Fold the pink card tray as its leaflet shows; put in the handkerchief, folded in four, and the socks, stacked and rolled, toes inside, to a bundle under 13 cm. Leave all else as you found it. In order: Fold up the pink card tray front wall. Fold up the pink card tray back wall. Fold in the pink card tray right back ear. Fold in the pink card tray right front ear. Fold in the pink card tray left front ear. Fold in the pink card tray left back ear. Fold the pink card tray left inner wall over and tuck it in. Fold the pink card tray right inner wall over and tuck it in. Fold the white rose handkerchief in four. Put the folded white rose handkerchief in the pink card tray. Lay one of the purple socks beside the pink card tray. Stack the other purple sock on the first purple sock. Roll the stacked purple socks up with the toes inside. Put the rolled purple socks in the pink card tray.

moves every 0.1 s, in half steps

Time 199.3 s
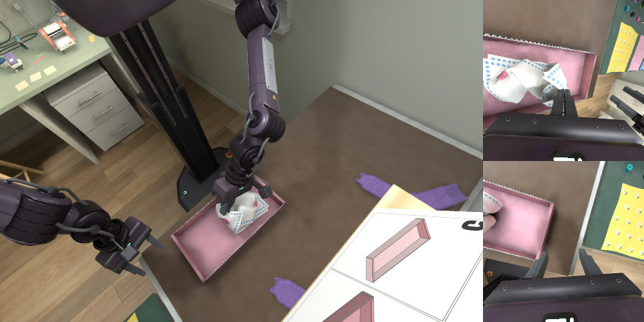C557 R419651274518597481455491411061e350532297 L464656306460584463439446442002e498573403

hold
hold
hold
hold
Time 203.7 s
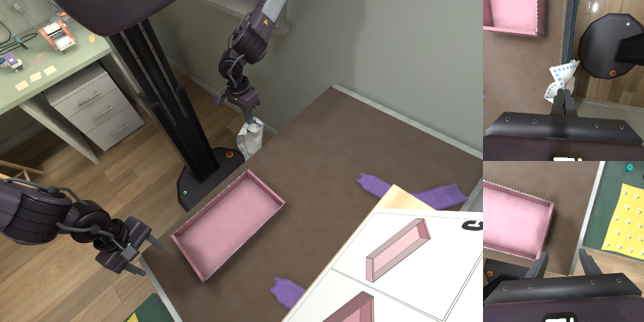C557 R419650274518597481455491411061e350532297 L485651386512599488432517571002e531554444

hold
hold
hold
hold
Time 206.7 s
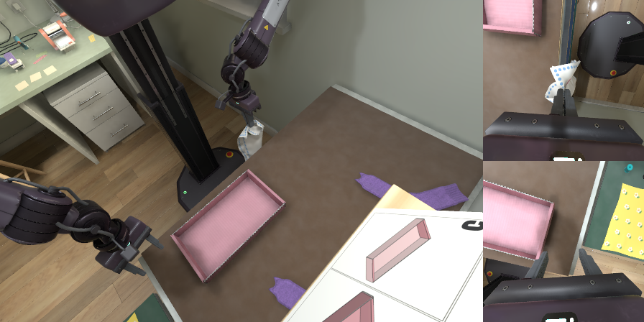C557 R419650274518597481455491411061e350532297 L485655386512599489432516572002e530555443

L506540492502500504500
L512542486504500504500
L521536481504500504500
L527528475504500504500
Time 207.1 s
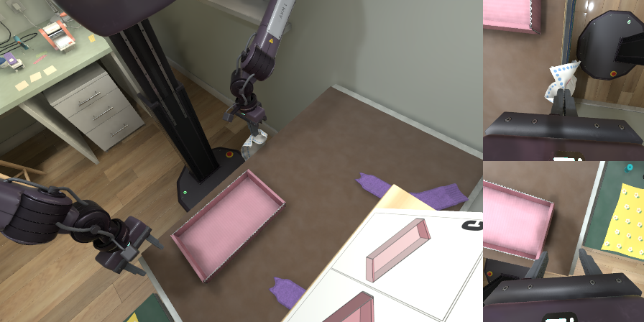C557 R419650274518597481455491411061e350532297 L489665382508599492432511572002e529557440

L531520469e499502468
L533514469502500502500
L533508467504500504500
L533504465
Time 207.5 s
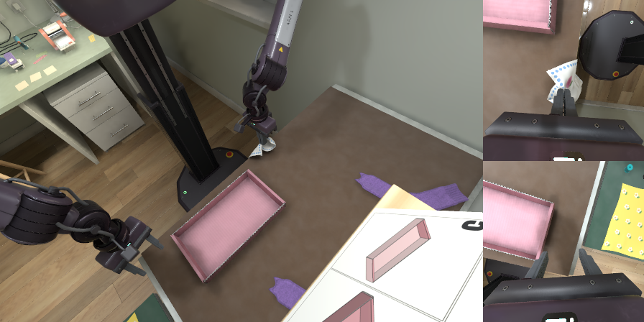C557 R419650274518597481455491411061e350532297 L496668374505600495432508573002e528558433

L535500465502500502500
L535498465502500502500
L537498465502500502500
L535500465502500502500
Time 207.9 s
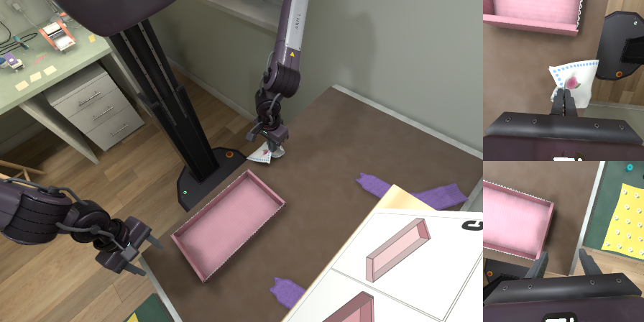C557 R419650274518597481455491411061e350532297 L503668366504600496432506573002e528558428

L535500465502500502500
L533500467502500502500
L535502465502500502500
L535502465502500502500
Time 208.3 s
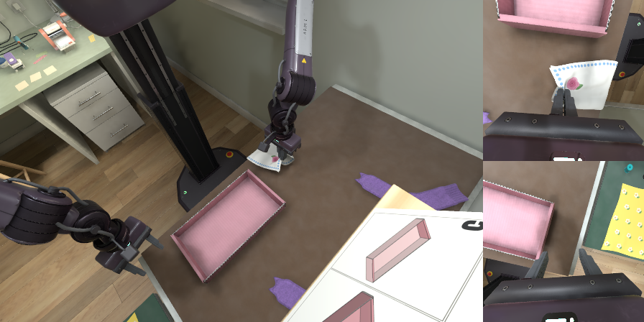C557 R419650274518597481455491411061e350532297 L512669357502600498431503573002e526558420

L533502467502500502500
L533502467
L531500469502500502500
L527500475
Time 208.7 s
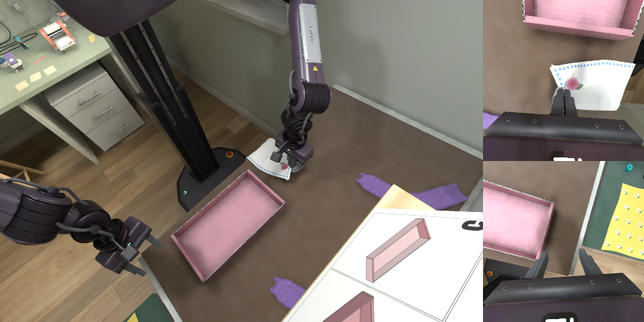C557 R419650274518597481455491411061e350532297 L520669349500600500431500573002e523557412

L521500481
L516500487
hold
hold
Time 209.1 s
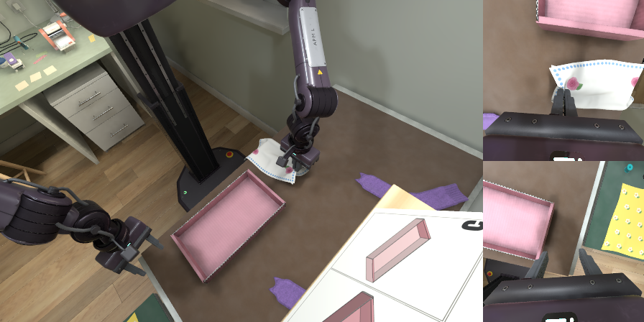C557 R419651274518597481455491411061e350532297 L522670346500600500431500573002e521557408

hold
L500500502
hold
hold
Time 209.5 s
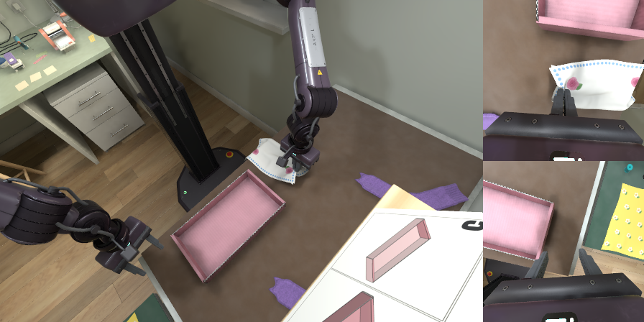C557 R419650274518597481455491411061e350532297 L522670346500600500431500573002e521557408

hold
hold
L500498504
hold
L502500500
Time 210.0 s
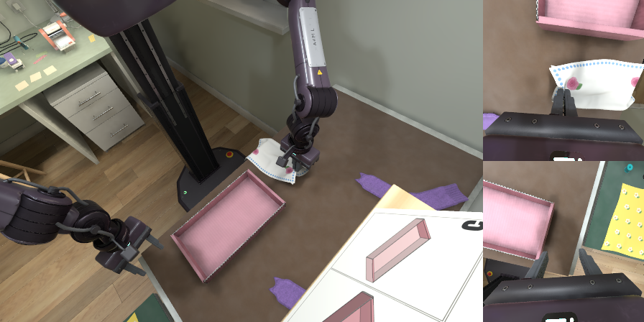C557 R419650274518597481455491411061e350532297 L522670346500600500431500573002e521557408

L508506494
L512510488
L514514486
L514518486500500500500
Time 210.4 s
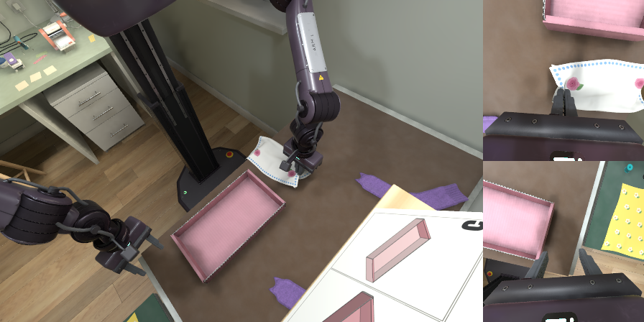C557 R419650274518597481455491411061e350532297 L525672344500600500431500573002e518558403

L512518490
L510514492
L506508498
L502504502
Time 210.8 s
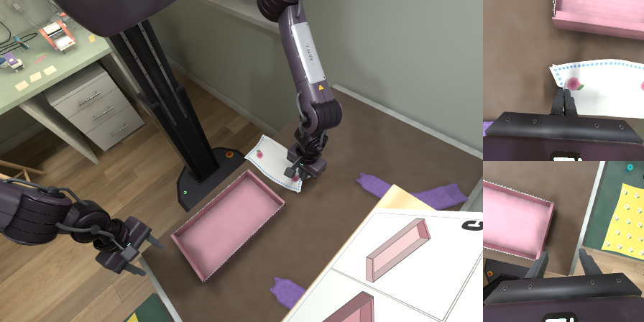C557 R419651274518597481455491411061e350532297 L527676341500600500431500573002e512559397

hold
hold
hold
hold
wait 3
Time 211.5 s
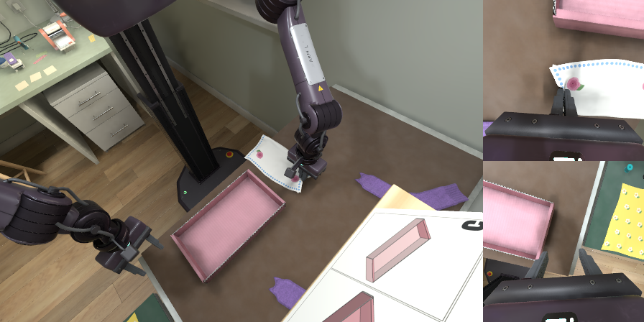C557 R419651274518597481455491411061e350532297 L527677341500600500431500573002e511559397

R502498510494496500500 L498496504500500500526
R505496520490492500496 L498492504
R509494530488488500500 L500478504
R513494540484484497493 L502462502498500500524
